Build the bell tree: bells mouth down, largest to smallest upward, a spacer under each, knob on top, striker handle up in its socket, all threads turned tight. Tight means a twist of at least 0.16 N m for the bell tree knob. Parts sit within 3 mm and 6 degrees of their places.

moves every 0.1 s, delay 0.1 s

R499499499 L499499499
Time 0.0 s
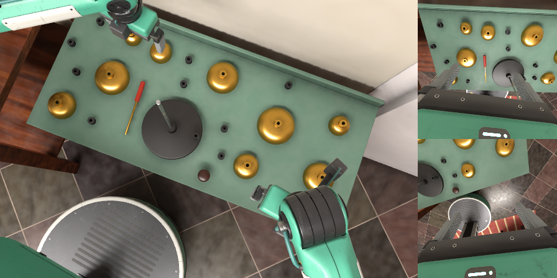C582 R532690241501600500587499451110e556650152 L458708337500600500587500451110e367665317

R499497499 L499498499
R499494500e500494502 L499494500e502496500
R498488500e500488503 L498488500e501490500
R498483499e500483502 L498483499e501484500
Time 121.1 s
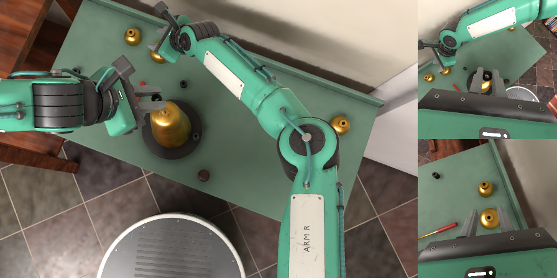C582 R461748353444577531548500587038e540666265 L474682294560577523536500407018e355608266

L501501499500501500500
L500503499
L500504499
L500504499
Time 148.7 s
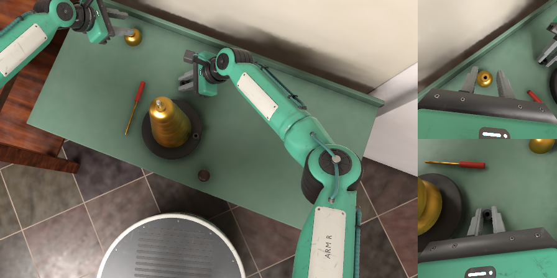C582 R477767327436577499498500600018e555681256 L444749363561576523536500407038e373669273

R499459496e518475505
R499451493e521470504
R498445489e523467503
R497446486e521467501
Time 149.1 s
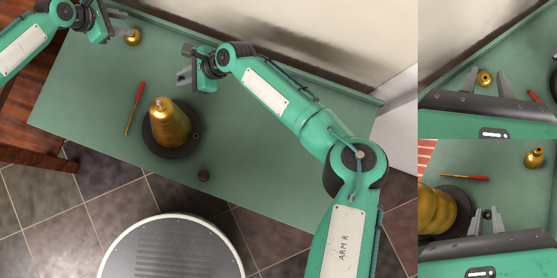C582 R477751326436577500499499600018e563670257 L444749363560576523536500407038e373669273

R497445486e519467500
R497445486e516467500
R497446486e514468499
R497446486e513469498
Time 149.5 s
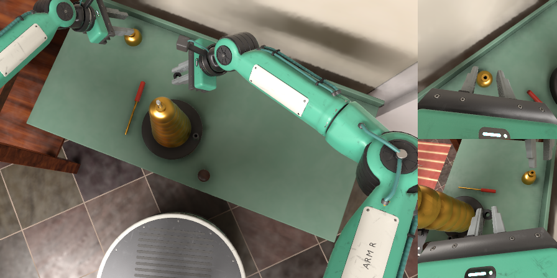C582 R476729320436577500499500600018e573655257 L444749363560576523536500407038e373669273

R496445486e513469496
R497446485e511471496
R497445486e509470496
R496446484e508472495
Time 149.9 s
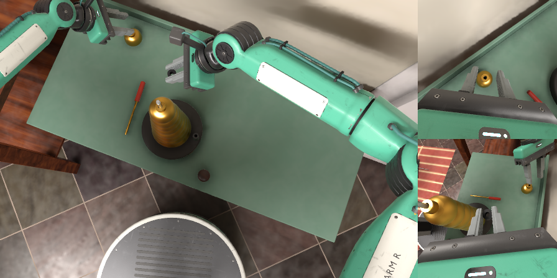C582 R475707315436577500499500600018e579641256 L444748363561576523536500407038e372669273

R495448482e506471495
R495456476
R493468467
R492481464
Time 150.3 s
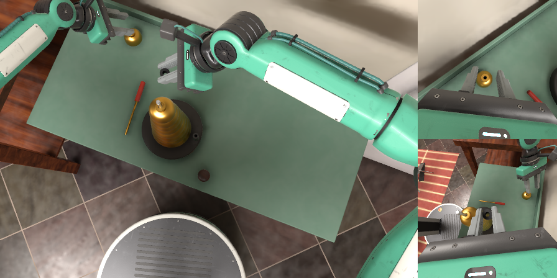C582 R473686307436577499499500600018e582628253 L444749362560576523536500407038e373669273

R493494467e507491494
R495500478e502495498
R498501489
hold
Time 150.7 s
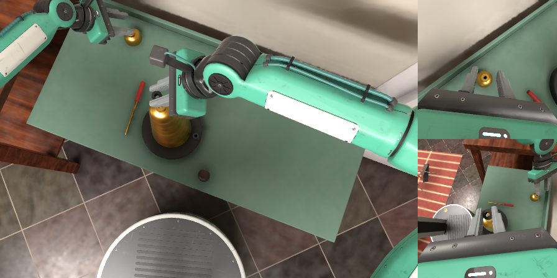C582 R470682295436577499499500600018e585623250 L444748363560576523536500407038e373669273

hold
hold
R500501499
R500503499
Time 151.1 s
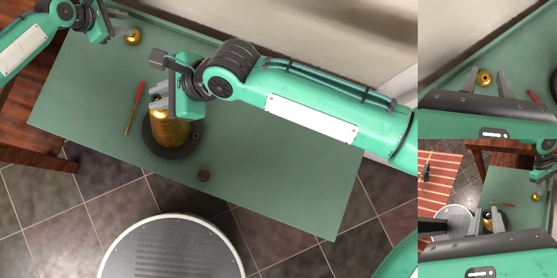C582 R470682294436577499498500600018e586623250 L444749363560576523536500407038e373669273

R500504499
R501504499
R501504498
R500504498
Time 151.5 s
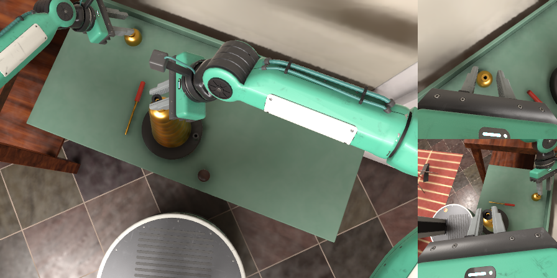C582 R470684294436577499498500600018e586624250 L444749363560576523536500407038e373669273

hold
R500501499
hold
hold
R500506499 L502508499
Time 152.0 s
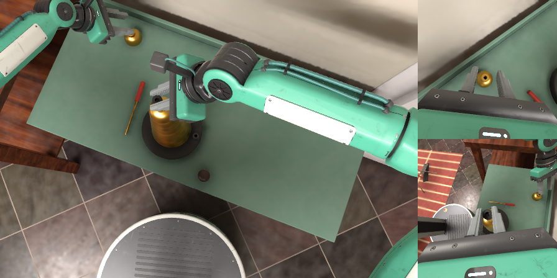C582 R470685294436577499498500600018e586625250 L444749363560576523536500407038e373669273

R500514499 L503517499
R500519499 L503523499
R500518499e497508503 L501521499
R500515499 L500518499
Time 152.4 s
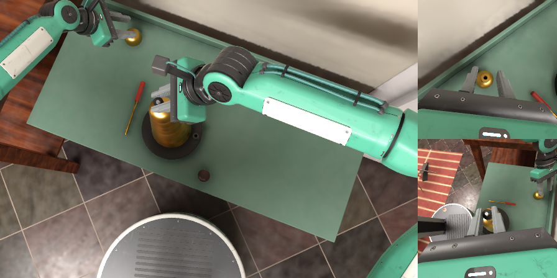C582 R470690294436577499498500600018e585628251 L445755363561576523536500407038e377674272

R500508499 L500513499
R500504499 L500507499
L500502498500500501500
hold
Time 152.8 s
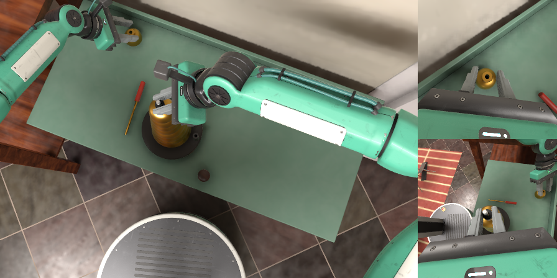C582 R470695294436577499498500600018e585629251 L445761363561576523536500407038e381678271

L500498498
L500499498
R500500499500500500530 L500499499500500500462
hold
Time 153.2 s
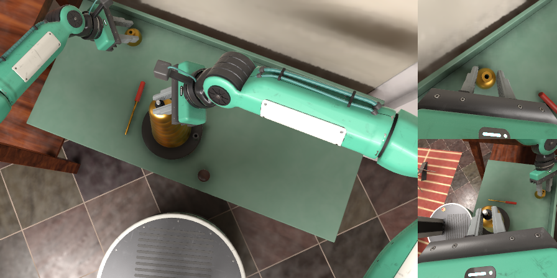C582 R470695294436577499498500600018e585629251 L445761363560577523536500407038e381678272

hold
hold
R501498498 L500497498
R509496498 L500489497
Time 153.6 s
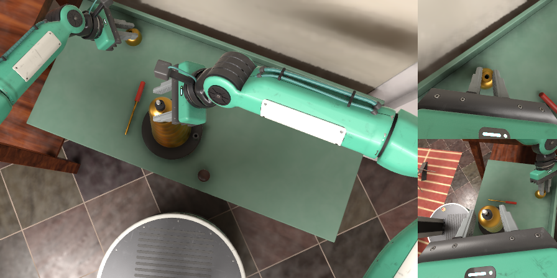C582 R470695294436577499498500600048e585629251 L445761363560577523536500407021e382678272

R519495498 L500477497
R528499495500499499500 L502464493e480476504
R532507490500498497500 L505454488e473468503
R524520484501494494500 L508451480e470464501
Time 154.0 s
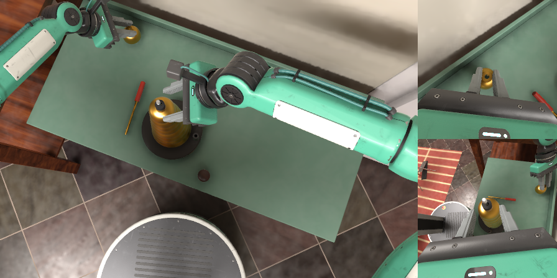C582 R477694294436577499498500600048e590630247 L446753362560577523536500407021e375672272

R513532480501489490500 L511452473e472465500
R506537480501487488500 L512454470e476462500
R505537480502487486500 L512454469e480462499
R506536479503487487500 L513454469e485464499
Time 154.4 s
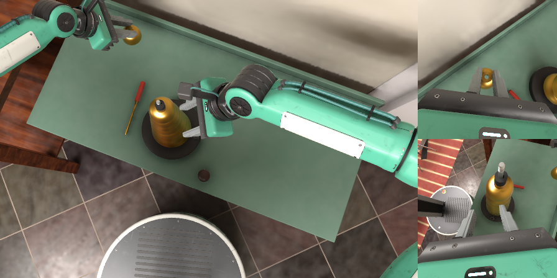C582 R484706287447584492485500599048e591631247 L450734352560577523536500407021e362656272

R507535480504487487500 L514453469e488464498
R508536480504487487500 L514454469e488465496
R507535481505487487500 L513453469e491464496
R507536481505487488500 L513453469e494465496
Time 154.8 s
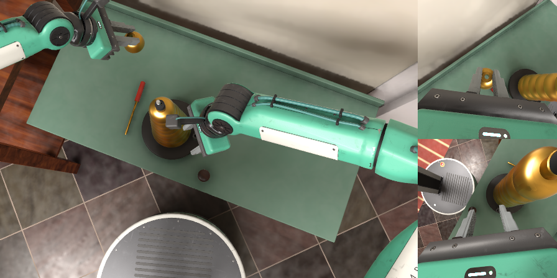C582 R487721279465593488467500594048e584631252 L455715340560577523536500407021e355639271

R507535481505488488500 L514453470e495467495
R507535481506488488500 L514454470e496468494
R507535482507487488500 L514453469e496470493
R507534482508487489500e482520510 L513454469e498470493
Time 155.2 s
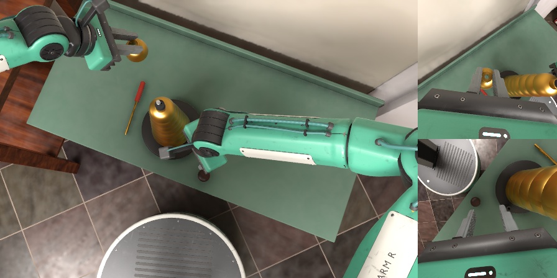C582 R490737271484598491450500587048e575633258 L460697327560577523536500407021e352624268

R507534482507488490500e487529506 L514456468e500471493
R506531484505491493500e494532502 L516461466e501473493
R504525487503495496500e499531498 L517469462e504475494
R502514492502498499500e502521497 L518481459e508478497
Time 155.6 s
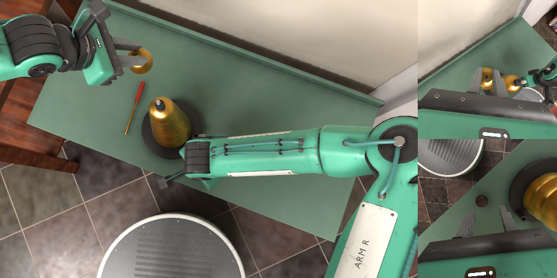C582 R493751265499600498436500577048e569643261 L466679314560577523536500407021e351611265

R501504496 L518492459e509482499
L515499464e510488501
L511502473500500499500e508494502
L507502485
